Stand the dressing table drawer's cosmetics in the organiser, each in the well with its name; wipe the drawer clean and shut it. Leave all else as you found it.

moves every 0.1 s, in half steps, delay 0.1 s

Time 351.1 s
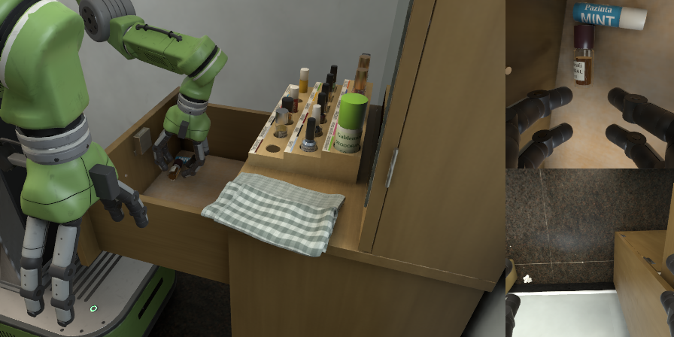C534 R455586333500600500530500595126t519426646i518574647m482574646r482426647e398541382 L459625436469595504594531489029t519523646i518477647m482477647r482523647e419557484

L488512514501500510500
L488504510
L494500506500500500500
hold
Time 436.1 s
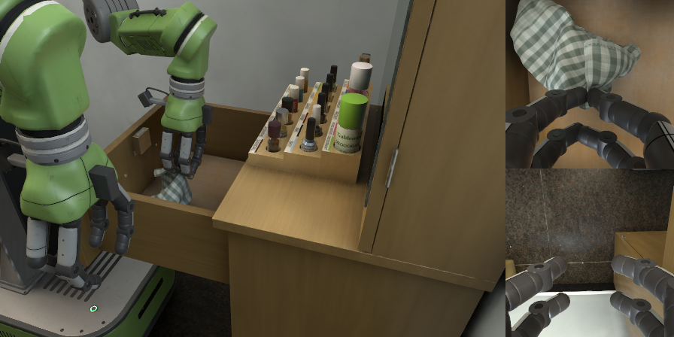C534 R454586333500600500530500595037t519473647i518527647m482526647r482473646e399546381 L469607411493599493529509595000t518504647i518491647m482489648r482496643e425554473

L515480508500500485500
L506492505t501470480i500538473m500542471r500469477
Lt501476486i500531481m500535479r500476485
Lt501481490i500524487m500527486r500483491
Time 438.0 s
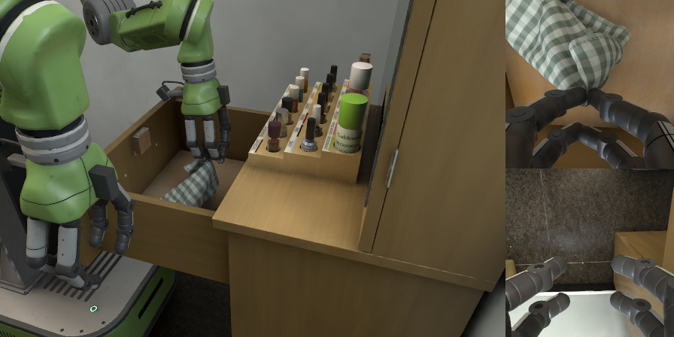C534 R454586333500600500530500595037t519473647i518527647m482526647r482473646e399546381 L483604417514599492530504595000t518504648i518490647m482488649r482497644e423557477

L556538531501500483500t501471482i500537476m500540473r500471479
L521560514506500498500t501469480i500540472m500544469r500468475
L489576497507500515500t501467476i500543467m500547464r500465470
L467584487508500525500t501466475i500545465m500548462r500464469
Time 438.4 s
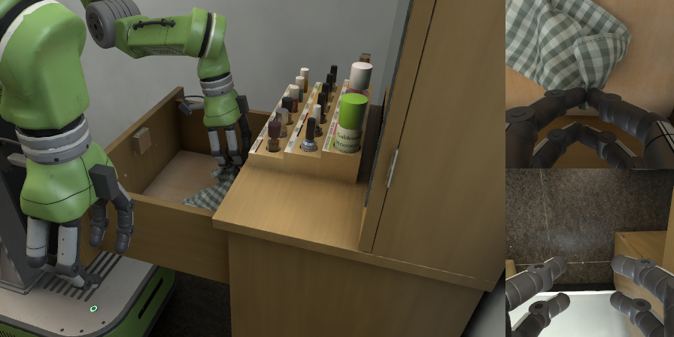C534 R454586333500600500530500595037t519473647i518527647m482526647r482473646e399546381 L491616421518598495530500595000t518503647i518490647m482488649r482496643e424559478

L458580488508500527500
L461564489507500523500
L470544493503500518500
L484522497t501468478i500542469m500546466r500466473
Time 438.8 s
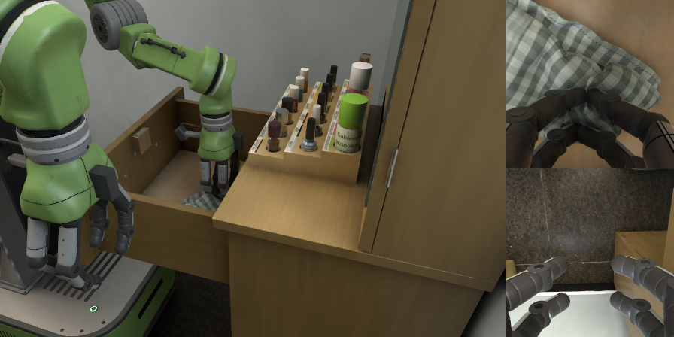C534 R454586333500600500530500595037t519473647i518527647m482526647r482473646e399546381 L484629419503600500530499595000t518503647i518490647m482488649r482496643e428559474

L494508500t501473484i500535478m500539475r500473481
L499500503500500500500t501479488i500527485m500531482r500481488
Lt501482490i500524487m500528485r500483490
hold
Lt501481490i500525487
Lr500483490
hold
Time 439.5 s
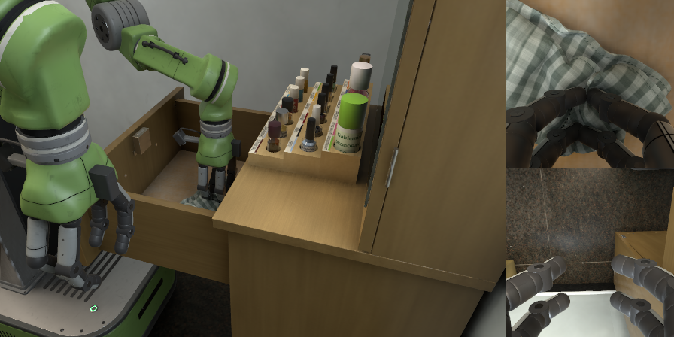C534 R454586333500600500530500595037t519473647i518527647m482526647r482473646e399546381 L483631419500600500530500595000t518503648i518490647m482488649r482496644e429558473

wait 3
L498500501
Lt501489493i500518491m500521489r500491495
Lt501510499i500497498m500499496r500515502
Lt501525499i500477499m500478498r500537503
Lt501530500i500470500m500472498r500539503
Lt500528500m500469500r500537501
Lt500515499i500487500m500483499r500527498
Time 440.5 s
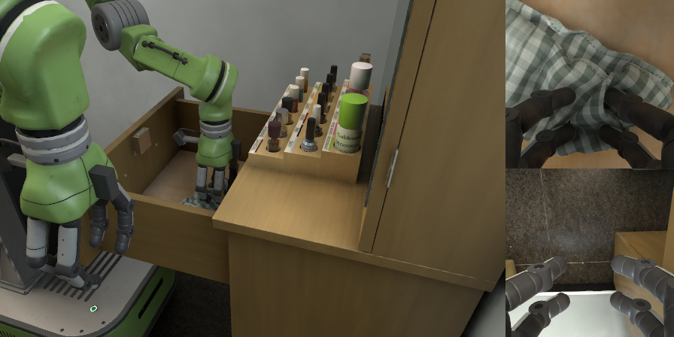C534 R454586333500600500530500595037t519473647i518527647m482526647r482473646e399546381 L483631419500600500530500595035t518525647i518474647m482474647r482523647e429558473

Lt500506500m500495500r500519498
Lm500502500r500502500
Lt500498500i500504500r500494501
Lt500492499i500512498m500511499r500484500
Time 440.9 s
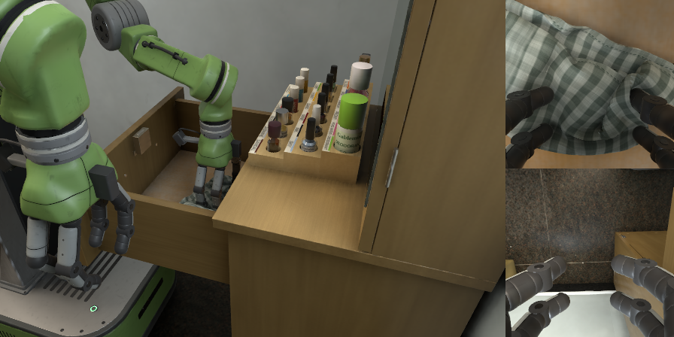C534 R454586333500600500530500595037t519473647i518527647m482526647r482473646e399546381 L483631419500600500530500595062t518540647i518461647m482459646r482548645e429558473

Lt500485497i500521496m500519497r500478498
Lt500487498
Lt500492499i500509499m500509499r500490499
Lt500495500i500504500m500504500r500495500
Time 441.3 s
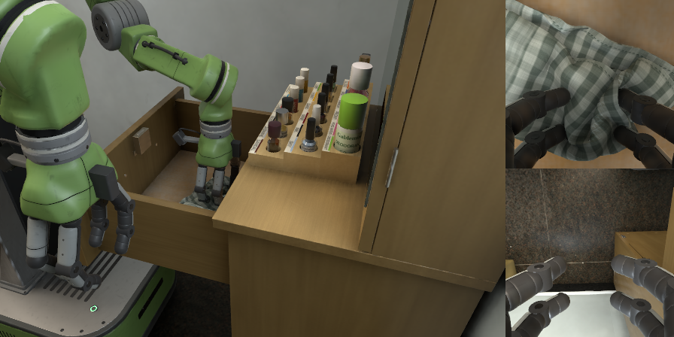C534 R454586333500600500530500595037t519473647i518527647m482526647r482473646e399546381 L483631419500600500530500595032t518527645i518478644m482475644r482527645e429558473

Lt500497501i500500502m500501501r500499501
hold
Lt500499501i500500501
Lm500501501r500499501
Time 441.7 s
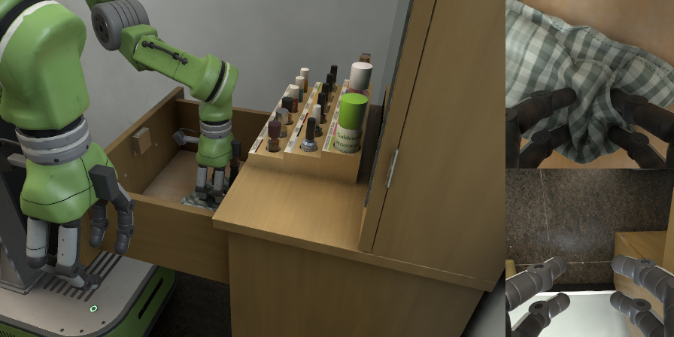C534 R454586333500600500530500595037t519473647i518527647m482526647r482473646e399546381 L483631419500600500530500595025t518522646i518481645m482478645r482524645e429558473

Lm500500501
L496504499i500500501r500500501
L492510496
L491514492
L491516490m500499500
L489516493i500499500
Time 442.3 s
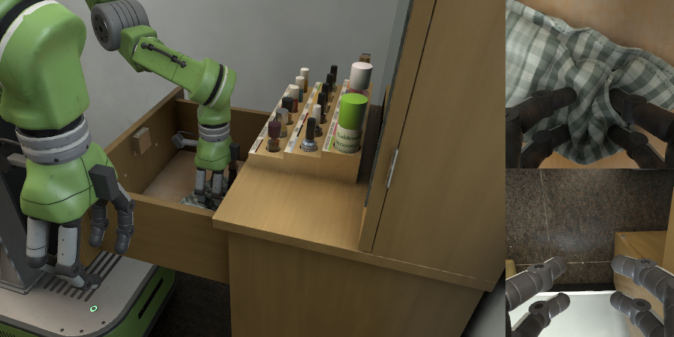C534 R454586333500600500530500595037t519473647i518527647m482526647r482473646e399546381 L482632418500600500530500595025t518522646i518481646m482478646r482524646e429559472

L490516495
hold
hold
Lr500500501
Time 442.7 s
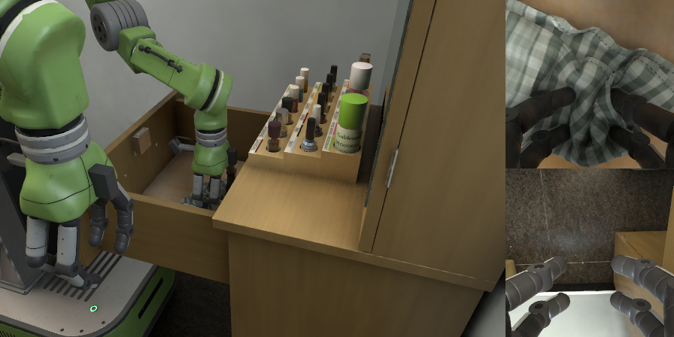C534 R454586333500600500530500595037t519473647i518527647m482526647r482473646e399546381 L481634416501600501530499595026t518522646i518480646m482477646r482526646e429558471

Lt500500501
Lt500497500i500504499m500504500r500496500
Lt500487496i500518493m500518494r500481494
Lt500476489i500533483m500533484r500465485
Lt500470484i500539475m500540476r500458477
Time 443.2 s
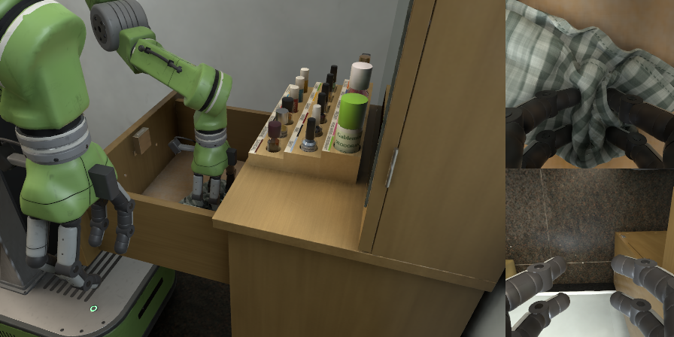C534 R454586333500600500530500595037t519473647i518527647m482526647r482473646e399546381 L481634416501600501530499595010t518515644i518489643m482485644r482518643e429558471

Lt500475487i500533479
Lm500532481r500466481
hold
Lt500475486m500533480r500466480
Li500533478m500533479r500465479
hold
Lt500474486
hold
Li500534478
Lt500474485i500534477m500534478
Lr500464479
Li500535477
L501506502497500499500r500464478
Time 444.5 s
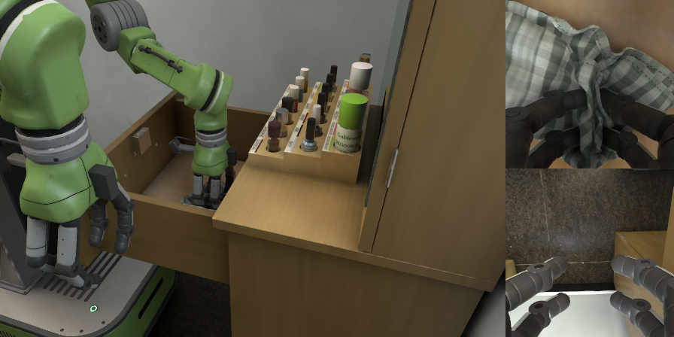C534 R454586333500600500530500595037t519473647i518527647m482526647r482473646e399546381 L481634416501600500530500595003t519511644i518492642m482490643r482513643e429559472

L517494493492500488500
L539484484485500471500i500535476
L563484474479500454500
L578488469476498445500t500473484m500535477
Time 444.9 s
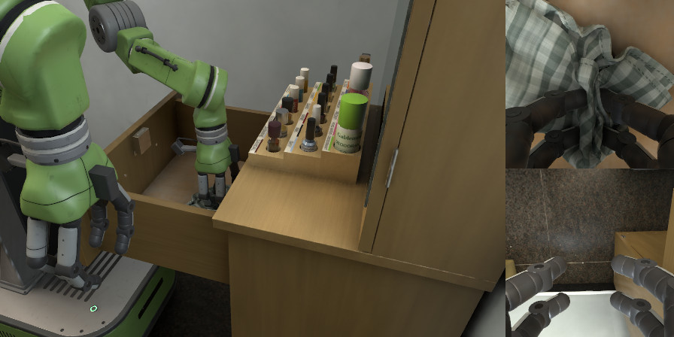C534 R454586333500600500530500595037t519473647i518527647m482526647r482473646e399546381 L487632414514599493530502595003t519511644i518493643m482490643r482512643e427560473

L585494463474498439500
L576502455473500441500
L542514432469506462500r500464477
L505520410462510485500
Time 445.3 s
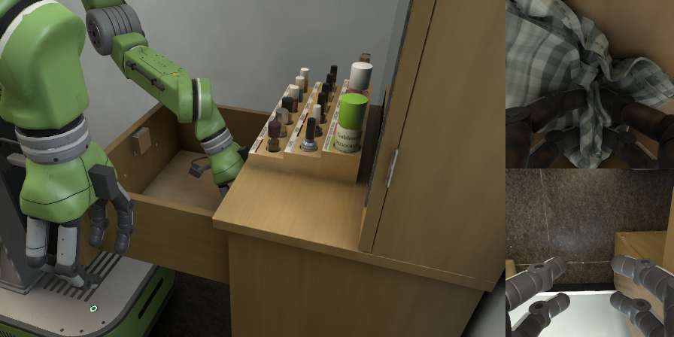C534 R454586333500600500530500595037t519473647i518527647m482526647r482473646e399546381 L504632404549584478531507595003t519511644i518492643m482490643r482512643e424562476

L479516402454514502500
L470516405451516509500
L472516419456514512500t500474485
L478516438465512509500r500465478
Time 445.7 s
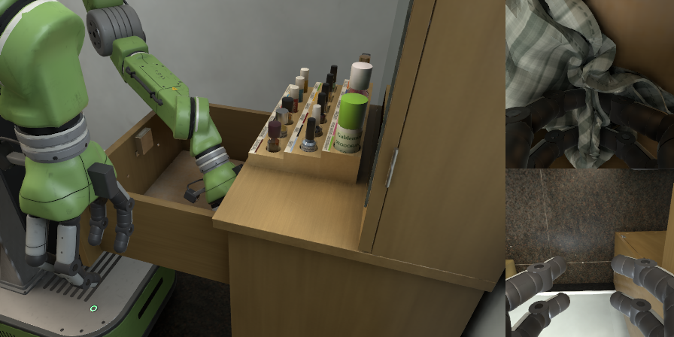C534 R454586333500600500530500595037t519473647i518527647m482526647r482473646e399546381 L500632384545573449539535585002t518510643i518492643m482490644r482511643e425562472

L487514466480508504500i500536475
hold
hold
hold
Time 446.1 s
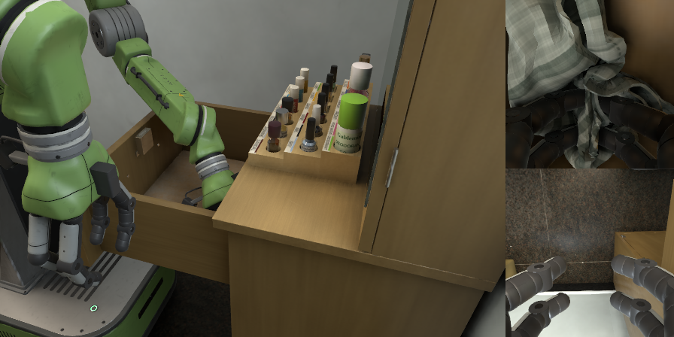C534 R455586333500600500530500595037t519473647i518527647m482526647r482473646e399546381 L499631378541568439542546579002t518510643i518492644m482490644r482511643e427562471

hold
hold
hold
hold
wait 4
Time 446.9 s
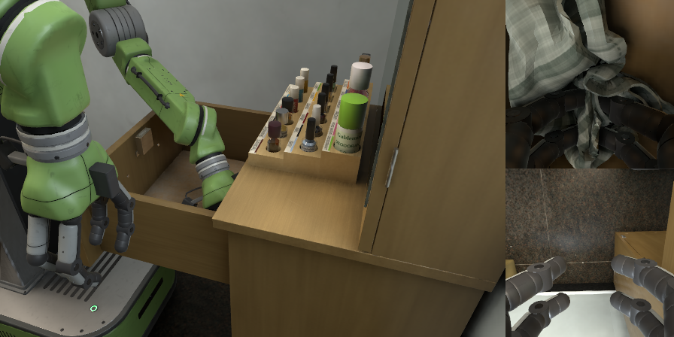C534 R454586333500600500530500595037t519473647i518527647m482526647r482473646e399546381 L499631378541567438542546578002t518510643i518492644m482489644r482511643e427562471

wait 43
L509520535508496500500
L520524563514494498500
L507524521506496498500i500538474m500536475
L483524461492502502500m500537475
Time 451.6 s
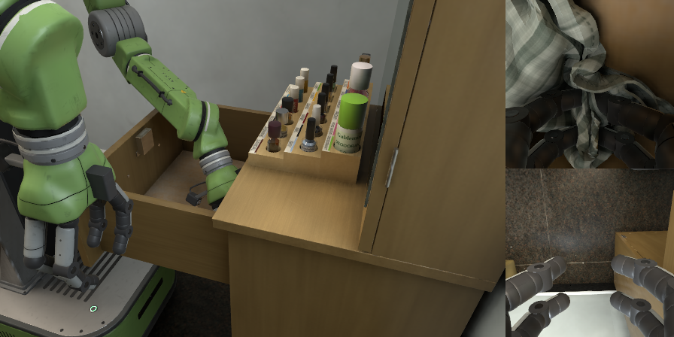C534 R454586332500600500530500595037t519473647i518527647m482526647r482473646e399546381 L501632384543569442541542581002t518507642i518489644m482489644r482510643e426562473

L480522452
L491522486
L506524534508498500500t501476486
L515524562514494498500
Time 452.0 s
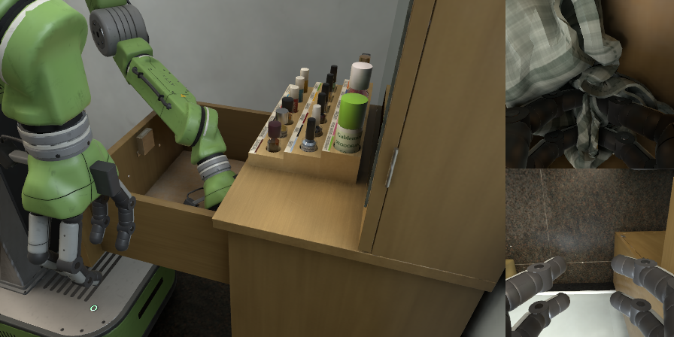C534 R454586333500600500530500595037t519473647i518527647m482526647r482473646e399546381 L500632380541568439541546579002t518507642i518489644m482489644r482510643e427562472

L501522523506498500500
L482522462495502504500
L479522452492504502500i500540473r500465477
L488522483500502500500
